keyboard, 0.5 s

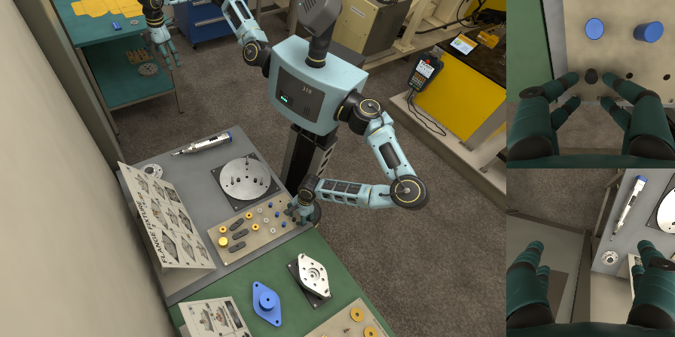R -310 683 1009, 0 100 0, 72 0 -69, 112, tips 19 -66 131, 19 66 131, -19 66 131, -19 -66 131. L 236 1064 543, 0 100 0, -53 0 85, 28, tips 19 22 131, 19 -22 131, -19 -22 131, -19 22 131. Base. Camera 1079, 4 81 59, 100 -5 0

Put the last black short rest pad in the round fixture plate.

L> a1 f1 x16 thumb 0 -8 -2 index 0 13 -4 middle 0 13 -4 ring 0 -13 -4
